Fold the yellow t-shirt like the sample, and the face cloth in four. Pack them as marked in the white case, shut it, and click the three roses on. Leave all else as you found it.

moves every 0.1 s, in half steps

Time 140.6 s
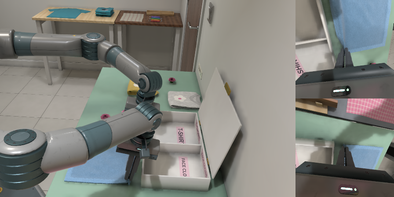C532 R490676400480598501402480504004e438597346 L492676453479598501402479504004e444601511

hold
hold
R497496499501500502500
hold
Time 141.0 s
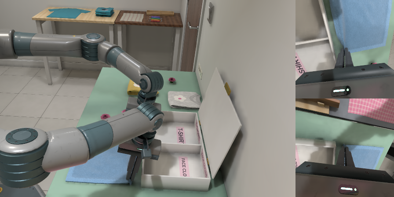C532 R491676400480598501402480504004e438597346 L493676453479598501402479504004e444601510

hold
hold
R496490500498500496500 L496488500499500498500
R494480501498500492500 L494478501499500494500
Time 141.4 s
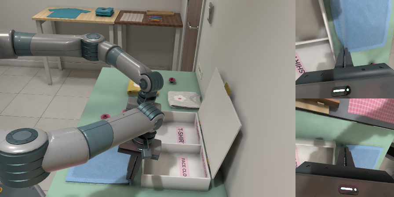C532 R491676400480598501402480504004e438597346 L493676453480598501402480504004e444601510

R489466501498500487500 L489466501498500487500
R485456501500500482500 L483456501499500483500
R476450500500500480500 L474452501499500479500
R467450500500500478500 L466450503499500479500
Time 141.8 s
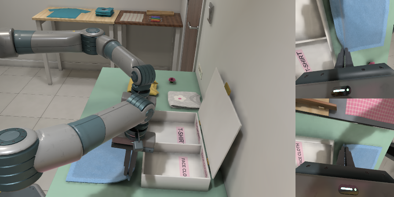C532 R488670400489599500401489504004e437593340 L490670453489599501401489504004e443597517

R457452503500500478500 L459452502498500477500e485464556
R450456502500500478500 L451456503499500479500
R445462502500500478500 L446462503499500479500
R442466503500500480500 L442466503499500479500
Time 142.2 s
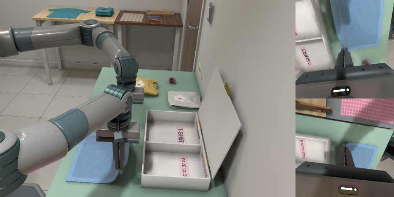C532 R481663400502600500400502504003e433587331 L483663454501600500400501504004e440592527

R440474504500500480500e479470461 L439472502500500480500
R437478503500500480500 L437478503500500480500
R435484502500500480500 L436484504500500480500
R435488502500500480500 L436488504500500480500
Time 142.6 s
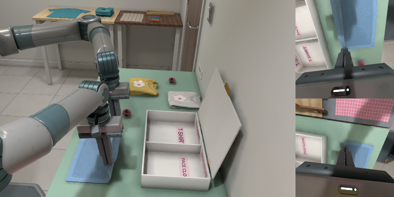C532 R472660401513599499401513504003e429582325 L474660454513599499401513504004e437588534

R433494503500500480500 L436494504498500481500
R435500502500500480500 L436498504498500481500
R436504504500500480500 L436504504498500481500e488494521
R436508504500500482500 L436508504500500480500e492500515
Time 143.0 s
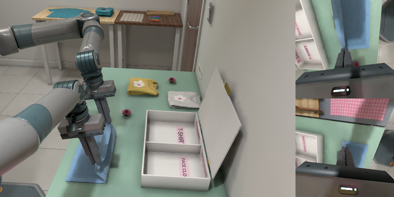C532 R462660402523597499403523504003e427581321 L464660455523597498403523504004e435588539

R437512503500500480500 L437512503500500480500e493504514
R437518503500500480500 L438518505500500480500
R441526501499500479500 L442524503501500479500
R444532502499500479500 L444532504501500479500
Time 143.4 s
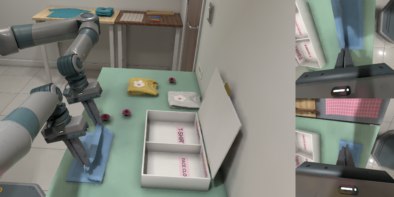C532 R453663402534594498406534504003e427582320 L455663456533594498406534504004e434589541

R450538502498500477500 L450538502500500478500
R454542502500500476500e516536524 L454542502500500476500
R463544502500500476500 L463544502500500476500
R472544502500500478500 L471544500500500476500
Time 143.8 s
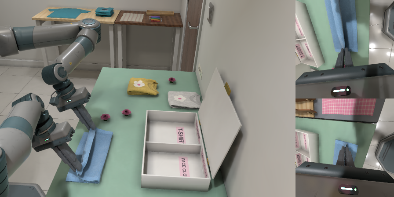C532 R446670403545589498411545504003e429587323 L449670456545589498411545504004e435594539

R480540500500500480500 L480538500500500480500
R489532501499500485500 L488532499499500485500
R494520501499500489500 L493520499499500489500
hold
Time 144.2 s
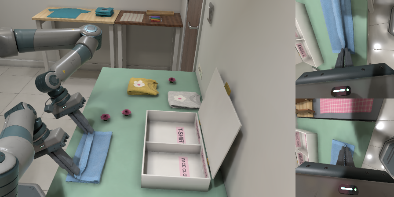C532 R445675403552585498415552503003e431594326 L447675456552585498415552503004e436601537

hold
L498500501
hold
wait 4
R502500499501500502500 L500498500501500502500
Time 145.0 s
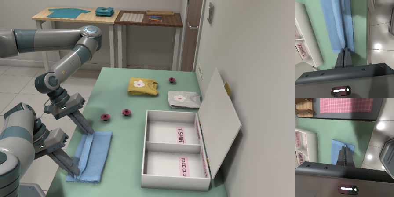C532 R444675403552585497415553503003e431595326 L447675456552585498415552503004e436602537

R506498499501500506500 L503498501501500506500
R508498498502500508500 L504498500500500509500
R510498498501500511510 L506498499499500512510
R508500498501500517506 L504498500501500517505
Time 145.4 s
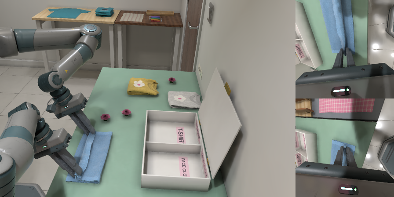C532 R446675403548587498413548504013e430594325 L448675456548588498412548503012e436601538

R506500499500500522504 L504498500501500521505
R503498501502500528500 L503498501502500528500
R501496502501500530509e491492486 L502496499501500530509e494474512
R500496500502500532500e491478486 L502496499500500533500
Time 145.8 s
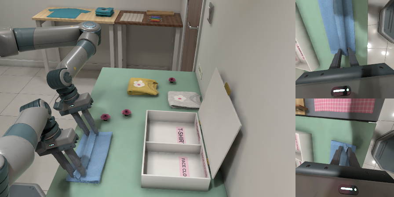C532 R447676402535594498406535504026e429591322 L448675457535594499406535504026e435598540

R502496499500500533510 L502496499500500533509
R504496500502500537500 L502496499499500536500
R504498500503500539509 L503498501500500538510
R504498500502500541500 L504500498499500540500
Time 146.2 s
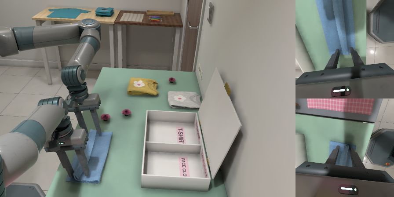C532 R447675402516599499401516504045e428588321 L449675457516599500401516504045e435595540

R504500500503500539500 L504500498501500539500
R503498501502500528500 L502500499500500529500
R501498502501500517500 L500498500
hold
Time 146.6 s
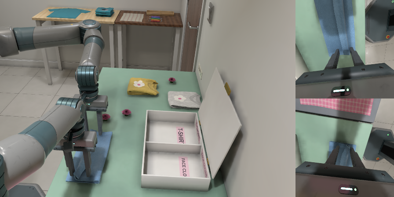C532 R448676402501600500400501504045e428589322 L450676456501600500400501504045e435595539

hold
L498498501500500500500
hold
R500500500 L499500498501500502500
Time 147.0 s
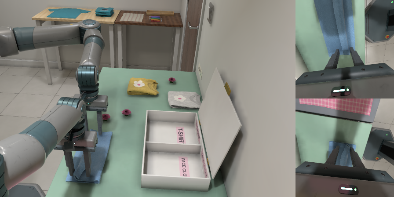C532 R448675403500600500400500504045e428589322 L450675456500600500400500504045e435595539

R500500504500500504500 L499500494501500506500
R499500512499500512500 L499500489500500513500
R497500517500500522500 L501500484500500522500
R497500521500500529500 L500500480501500530500
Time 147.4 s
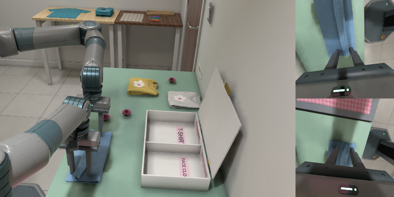C532 R448676404493600500400493504045e429590324 L450676455493600500400493504045e436596537

R492502521501500535500 L496502482501500535500
R487502515501498535500 L489502485501500535500
R476502509501498526500 L476502491499500527500
R464500504501500515500e503506507 L466500498
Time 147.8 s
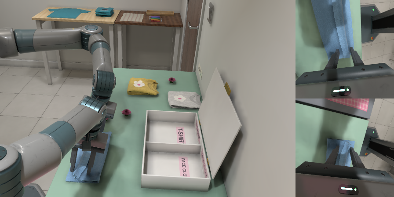C532 R446676406476597501403476504045e432593328 L448676453475597501403475504045e438599532

R457498503 L458498500
R454498502 L454498502
R454500502 L454498502e497494508
R453500500e497506495 L454500502e497496508
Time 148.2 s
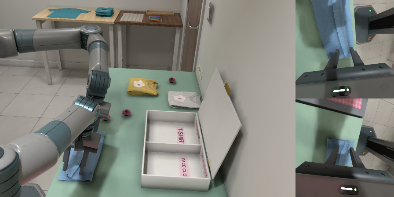C532 R440676407475597501403475504045e431593328 L442676453474597501403474504045e438599534

R453500500e497502493 L454498502
R453496500 L453496500
R453498500 L453496500
R456494501500500496500 L456494501500500496500
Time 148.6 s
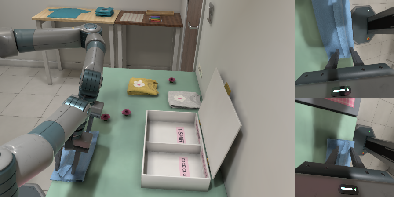C532 R433676407475597501403475504045e431592326 L435676453474597501403474504045e437599535

R465486501500500491500 L463486502500500491500
R472476502500500487500 L474476501500500487500
R485466501499500485500 L485466501499500485500
R491460500499500483500 L491460500499500485500
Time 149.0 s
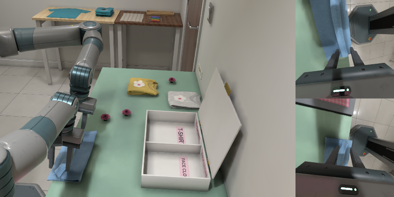C532 R429673407482598501402482504045e430590325 L431673453481598501402481504045e436596537

R497460499499500485500 L498460501499500485500
R500462500500500487500 L500462500500500487500
R500466500500500491500 L500468500500500491500
R500472500499500494500 L500472500501500493500
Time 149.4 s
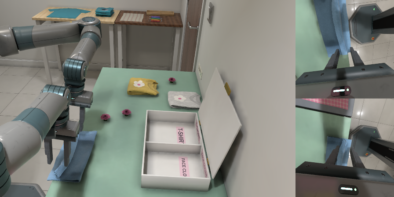C532 R429667407489599500401489504045e429585324 L431667453488599500401488504045e436592537

L500482500500500496500
hold
hold
hold
